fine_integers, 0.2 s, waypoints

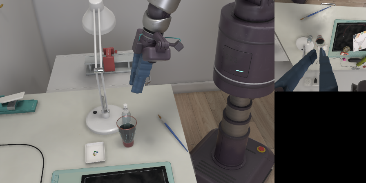R 623 -119 250, 23 -17 -96, 55 83 -1, 14. Camera 1233 451 863, -59 -54 -60, -66 75 -4
62332,-11862,24997,8261,27417,-1355,1392

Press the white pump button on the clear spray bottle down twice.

60822,-16857,21802,9180,26152,-1684,1393
